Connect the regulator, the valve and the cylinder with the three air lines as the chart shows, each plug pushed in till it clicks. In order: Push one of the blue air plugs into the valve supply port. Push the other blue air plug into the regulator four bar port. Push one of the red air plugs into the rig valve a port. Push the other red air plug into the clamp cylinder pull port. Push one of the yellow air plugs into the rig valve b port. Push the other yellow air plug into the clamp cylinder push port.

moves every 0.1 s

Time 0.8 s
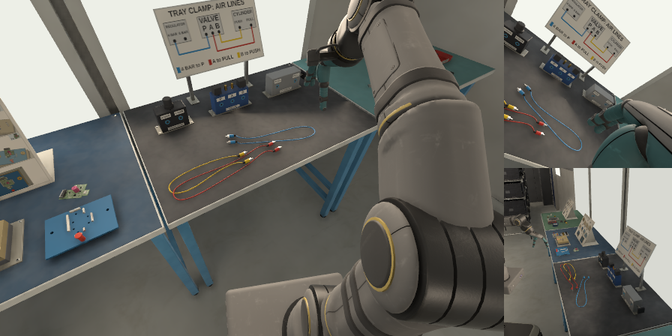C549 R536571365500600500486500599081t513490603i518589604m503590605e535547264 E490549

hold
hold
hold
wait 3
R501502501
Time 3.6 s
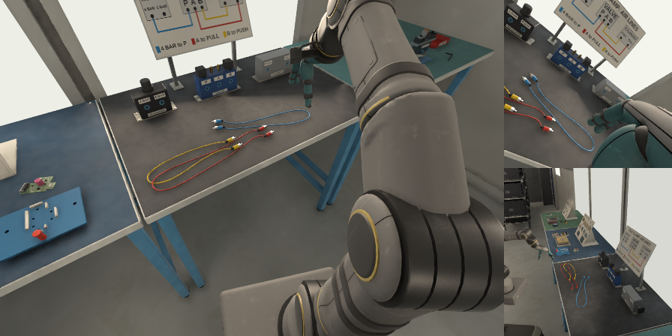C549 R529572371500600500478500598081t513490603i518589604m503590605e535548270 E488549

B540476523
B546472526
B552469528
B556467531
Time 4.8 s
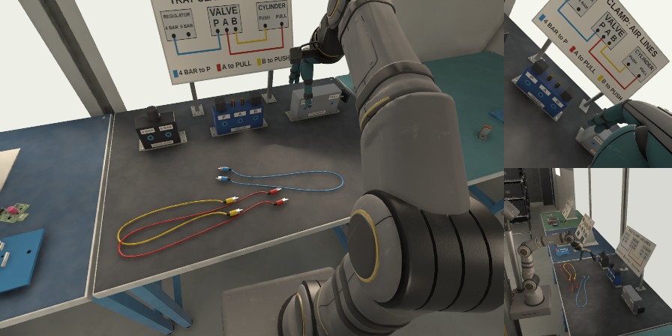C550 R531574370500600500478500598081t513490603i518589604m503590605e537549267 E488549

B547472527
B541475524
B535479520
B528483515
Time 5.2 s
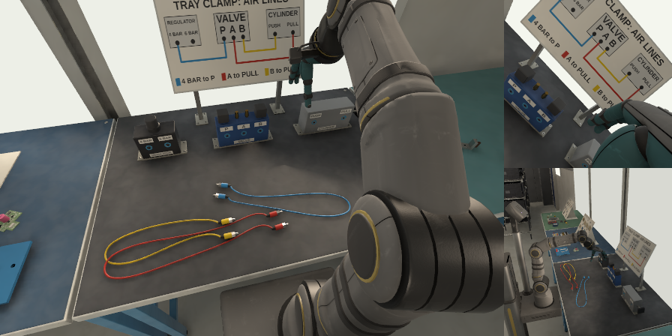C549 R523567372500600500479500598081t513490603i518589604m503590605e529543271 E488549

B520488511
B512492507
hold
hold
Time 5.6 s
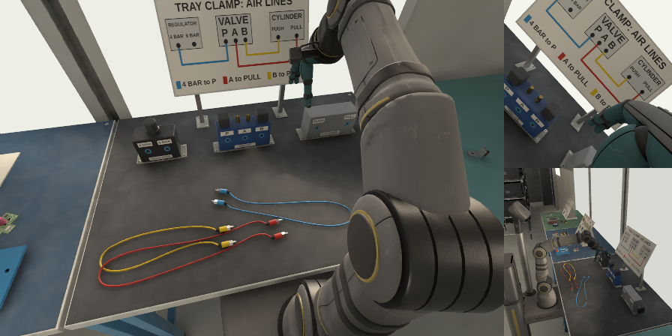C549 R529569368500600500479500598081t513490603i518589604m503590605e535544268 E488549

hold
hold
hold
R499502500500498500500t500504501i500497501m500496500
R497503499500495500500t500509501i500491501m500491500
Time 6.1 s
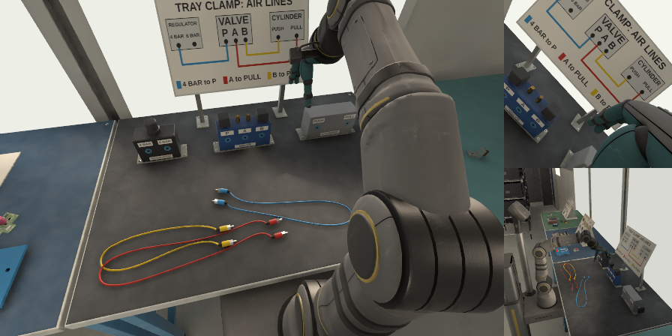C549 R526572368500600500479500598081t513491604i518588604m503589605e532547268 E488549

R496504499500493500500t500511501i500489501m500488500
R495505499500492500500t500513500i500488500m500488500
R493507498500489500500t500511500i500490500m500488500
R491510497500485500500t500511500i500489500m500488500
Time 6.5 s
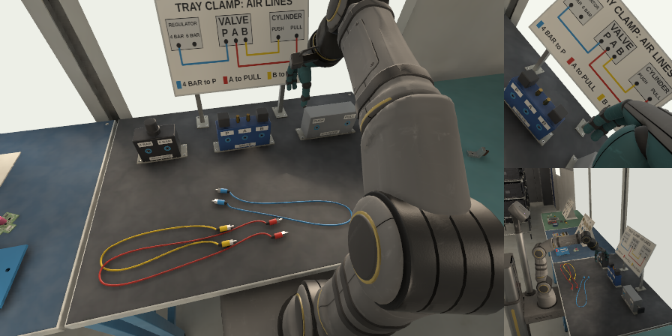C549 R524574368500600500471500596056t513505605i518573606m503574605e532547268 E488549

R486515495500478500500t500513500i500489500m500488500
R481520493500470500500t500503500i500496500m500496500
R476524491500464500500t501510498i500495499m500497499
R473527490499460500500t500500499i500497500m500498500
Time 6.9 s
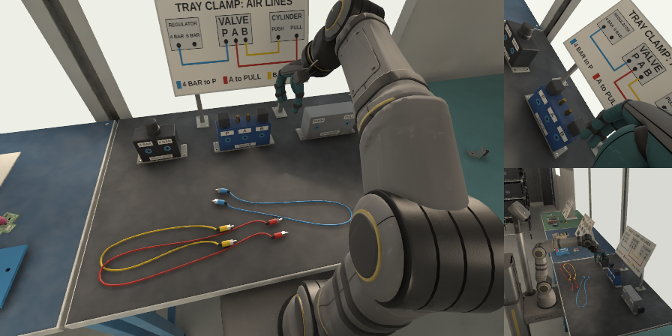C549 R519579366501600500445500583037t513515604i518564605m503564605e532547269 E488549

R472528490499458500500t500503500i500496500m500496500
R471528489499457500500t500510499i500492499m500496500
R472528489500456501500t500500501i500498500m500498500
R472528489500456501500t500506499i500495499m500497499
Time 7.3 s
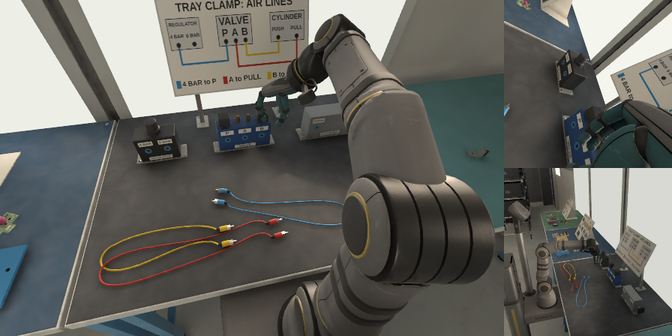C549 R510588362501600500413501550025t513522604i518558605m503560605e532548274 E488549

R472528490500457501500t500496500i500503500m500500501
R471529490500457501500t500497500m500501500
R471529489500457500500
R472529489499457500500
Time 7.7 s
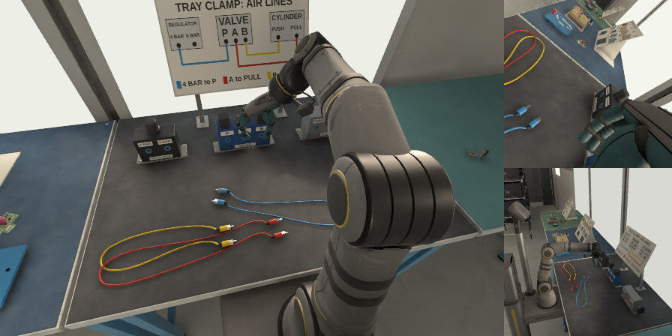C549 R501597359500600500400500504029t513519604i518560605m503560605e530549283 E488549

R472528489499457500500
R472528489499457500500
R472528489500457501500
R472528489500457501500
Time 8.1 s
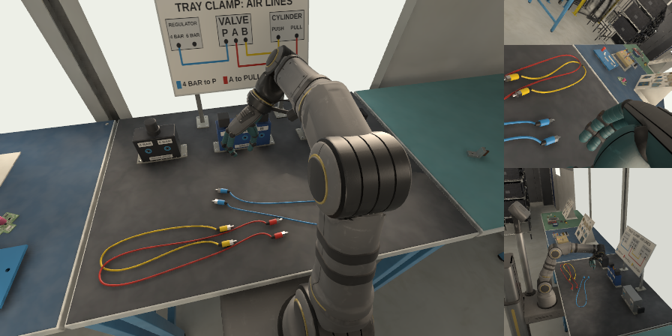C549 R492606355501600500409501458030t513518604i518560605m503561605e527552292 E488549

R471529489500456500500
R471529489500457500500
R472528489500458500500
R474526490499460500500
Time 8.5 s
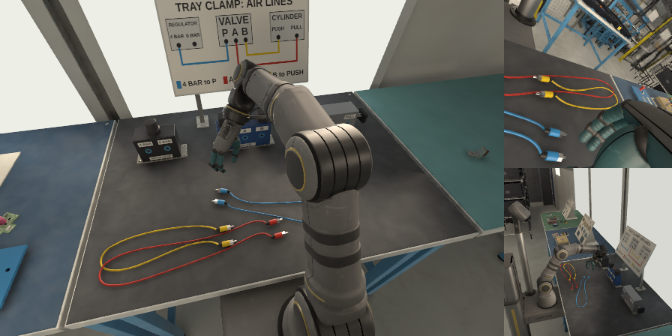C549 R482616351500600501439501421030t513518604i518560605m503561605e522558301 E488549

R478522491499466500500
R482517493500473500500
R488512495500482500500
R493507497500488500500
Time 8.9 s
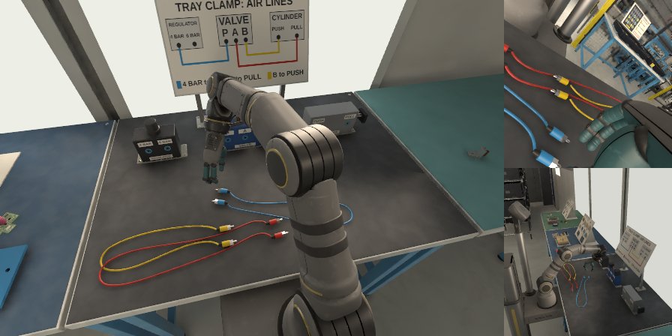C549 R476622349500600500468500405030t513518604i518560605m503561605e517562306 E488549

R496505498500492500500
R497504499500494500500
R497504499500494500500
R497503499500495500500
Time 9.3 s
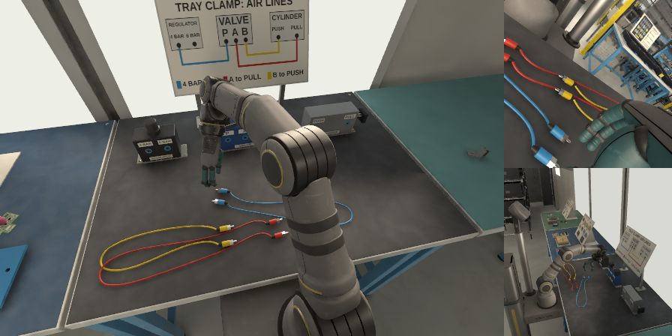C549 R474624348500600500476500403030t513518604i518560605m503561605e515564308 E488549

R498502499500496500500
hold
hold
hold
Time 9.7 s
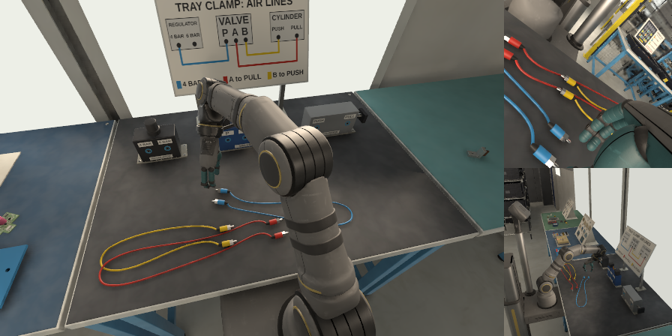C549 R474624348501600500480500402030t513518604i518560605m503561605e515564308 E488549

R509509499500497501500
R517519498500495501500
R520527497500494500500
R518528498500495500500
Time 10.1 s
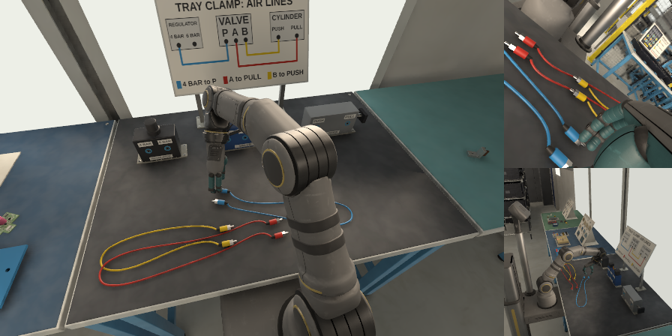C549 R478630347500600500484500401030t513518604i518560605m503561605e516564308 E488549

R512526499
R506521499500498500500
R503514500
hold
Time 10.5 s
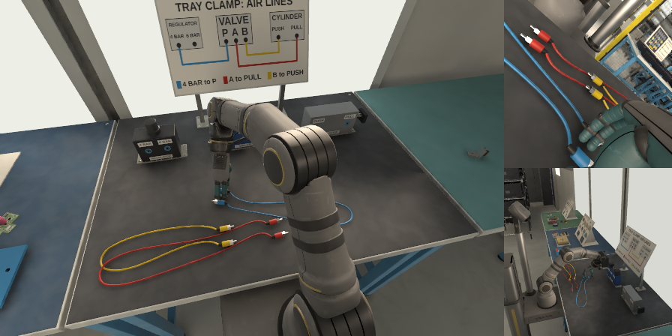C549 R480636347500600500487500401030t513518604i518560605m503560605e516565309 E488549

hold
Rm500501501
hold
Rt500501500
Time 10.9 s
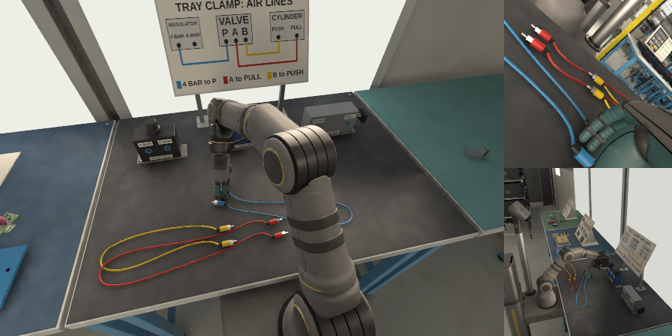C549 R480637347500600500487500401030t513518604i518560605m503560605e516565309 E488549

Rt500506500i500497500m500499500
Rt501511498i500494499m500497499
Rt501514497i500492499m500495499
R499500500t501513496i500491498m500494498
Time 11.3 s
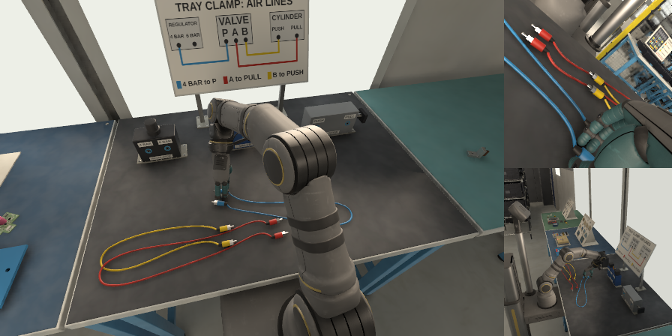C549 R480637347500600500487500401013t514530602i518554604m503557604e516565309 E488549

R498500499t500509497i500493498m500495499
Rt499490503i500501501m500499501
Rt499494502m500501501
R499499500t500503500i500498500m500499500
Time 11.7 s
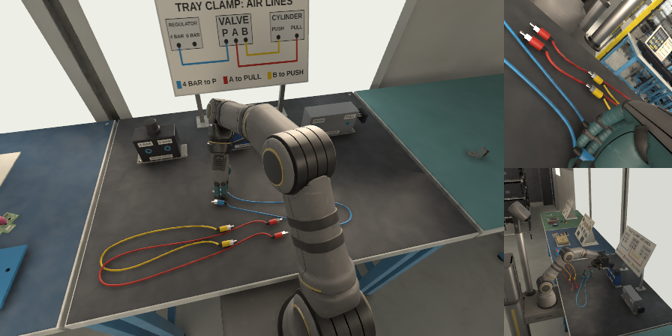C549 R480637347500600500487500401015t513527603i518552604m503555605e516565309 E488549

Rt501509498i500495499m500498500
Rt500506499i500497499
Rt500502500
R501500500t500504499i500497499m500497499
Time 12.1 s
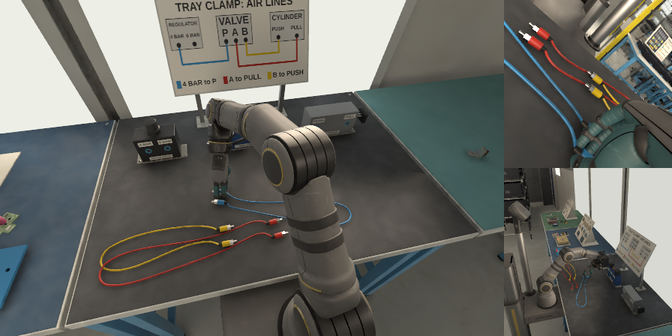C549 R479637347500600500487500401009t513531603i518551604m503554605e516565309 E488549

Rt500506498i499496499
Rm500497499
hold
Ri500496499
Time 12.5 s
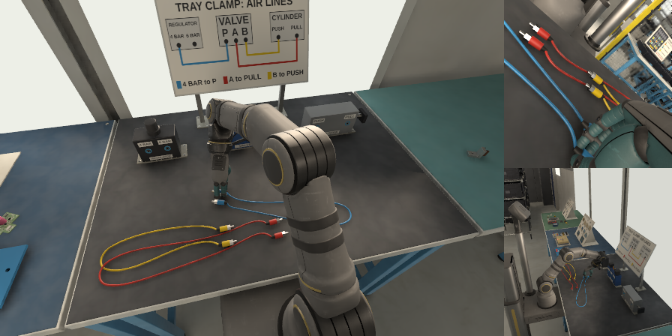C549 R479637347500600500487500401008t513531603i517550604m503553605e516565309 E488549

R501499500t501506498m500497499
R501491500t501507498i500495499
R501482500
R501474502500504500500m500496499
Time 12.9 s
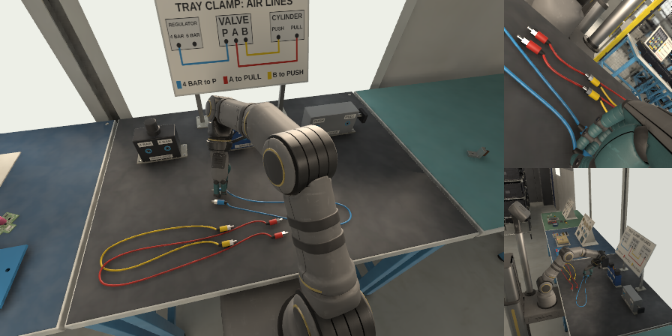C549 R479634347500600500487500401006t514532603i517548604m503553605e516564308 E488549

R503470504500509500500t500508497i500495498
R505472508500518500500t500508497i500495498m500496499
R508476512500526500500
R509482517500532500500t500508497
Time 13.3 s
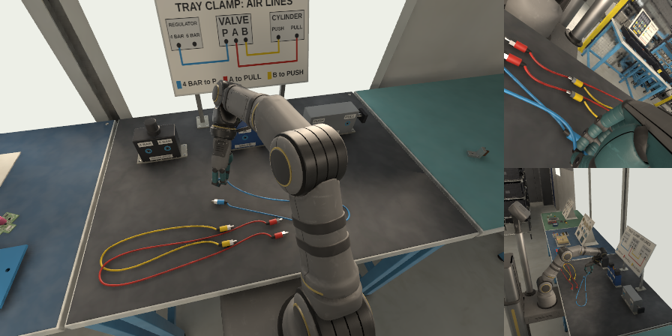C549 R481625349500600500467500406005t514533603i517548604m503552605e518562306 E488549

R508486520500535500500
R506492524500536500500
R504496527500535500500m501496498
R502501529500533501500
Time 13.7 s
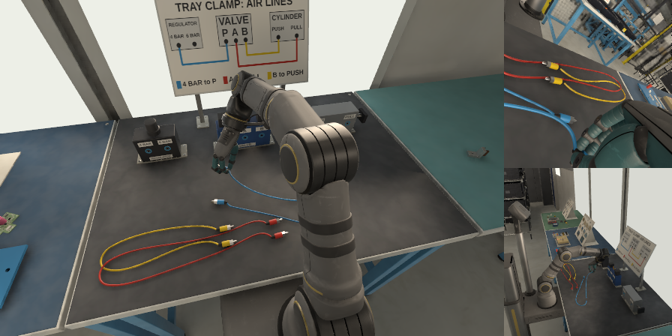C549 R482623357501600500434500425005t514533603i517548604m503552605e522561306 E488549

R501504530500532501500
R501505531500532501500m500496499
R500505531500531500500t500510497i500494498m500495499
R501505529500529500500e499503503
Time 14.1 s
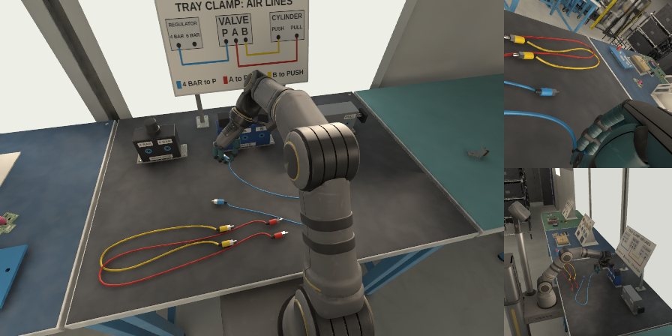C549 R483625366500600499412500452005t514533603i518548604m504552605e523562308 E488549

R500505526501526500500t500511496i500493498
R500504520501520500500t500510497
R500502514501514500500t499504499i500497499m500496499
R500501508500508500500t499502500i499498500m500497499
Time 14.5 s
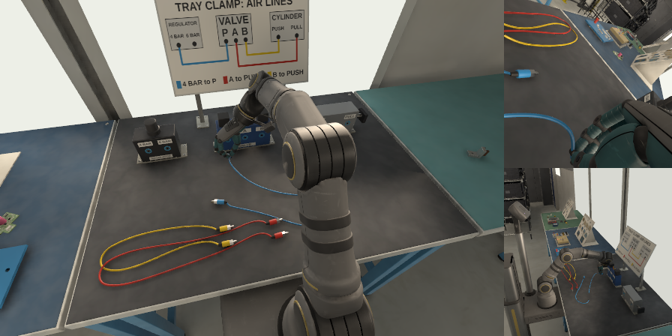C549 R482626373500600500404500472000t514535603i518546604m504550605e523563308 E488549

Rt500502499
Rt500502500i500499500m500499500
Rt499495502i500502501m500501501
Rt499499502i500498501m500497501
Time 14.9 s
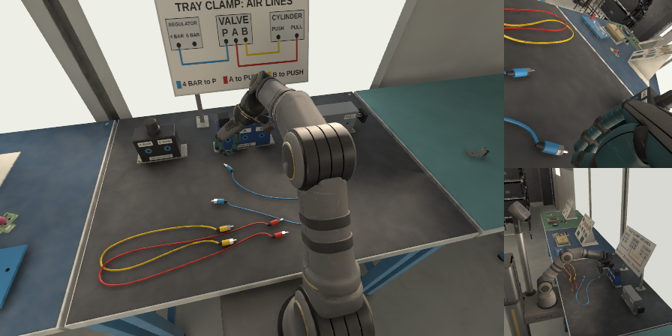C549 R482626373500600500403500474002t513534604i517547605m504549605e523563308 E488549

Rt500501502m500496501
Rt500504500i500495500m500495500
Rm500495500
Rt501508497i500494498m500497498
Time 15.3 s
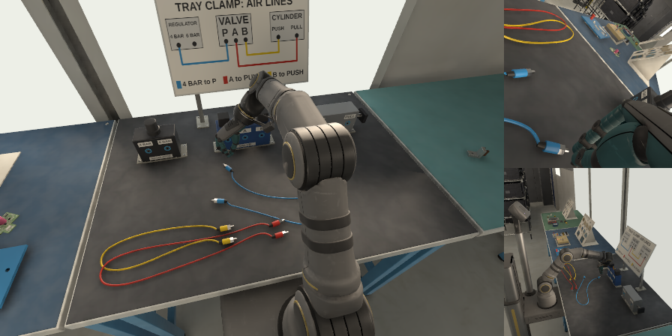C549 R482626373500600500403500474000t513535605i518544606m504544606e523563308 E488549

Rt501514495i499490496m500496498
Rt501505498i500496498m500500499
Ri500497499
Rt501504499
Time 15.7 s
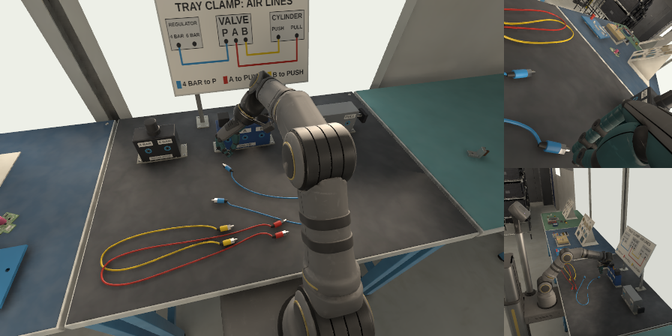C549 R482626373500600500403500474000t512537604i518544606m504544605e523563308 E488549

Rt501504499
hold
hold
hold
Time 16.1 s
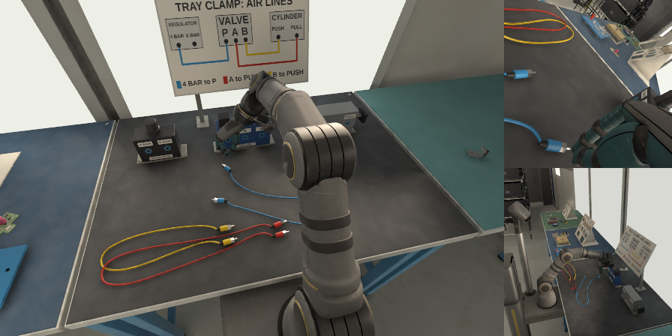C549 R482626373500600500403500474000t512537604i518544606m504544605e523563308 E488549

hold
hold
Ri500497499
hold
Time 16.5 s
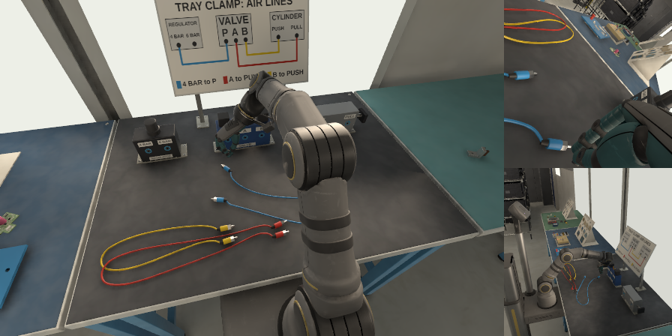C549 R482626373500600500403500474000t512537604i518544606m504544605e523563308 E488549

hold
hold
hold
hold
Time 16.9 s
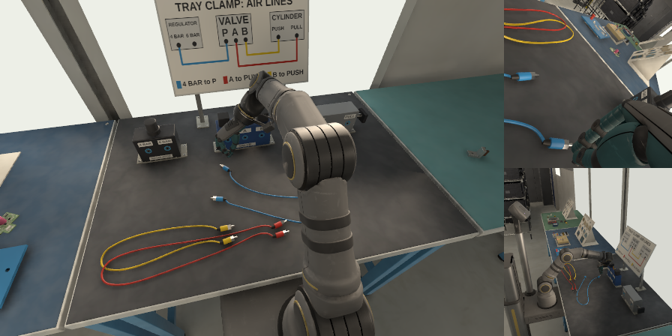C549 R482626373500600500403500474000t512537604i519544606m504544605e523563308 E488549

hold
hold
hold
hold
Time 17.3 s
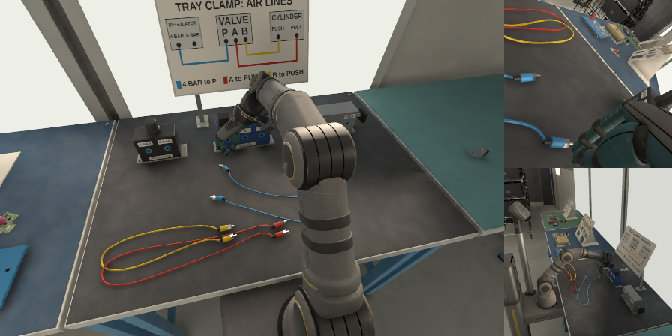C549 R482626373500600500403500474000t512537604i519544606m504544605e523563308 E488549

hold
hold
hold
hold
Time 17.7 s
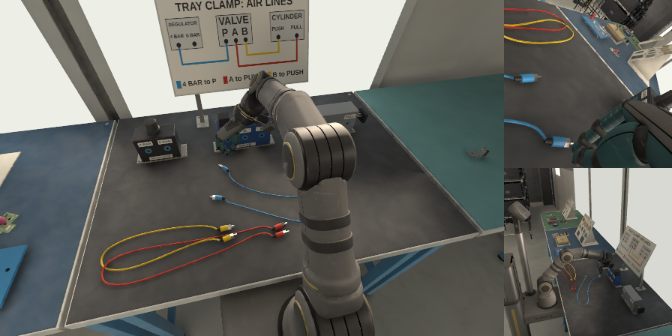C549 R482626373500600500403500474000t512537604i519544606m504544605e523563308 E488549

hold
hold
hold
hold
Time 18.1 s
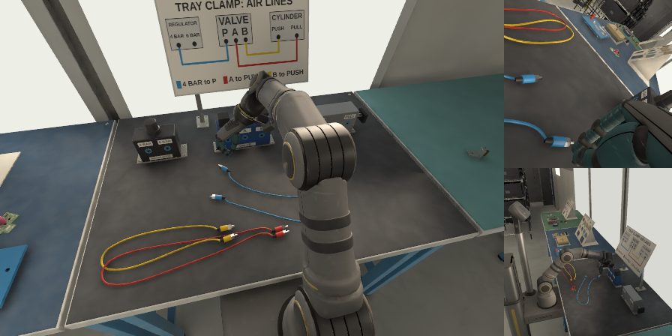C549 R482626373500600500403500474000t512537604i519544606m504544605e523563308 E488549

hold
hold
hold
hold
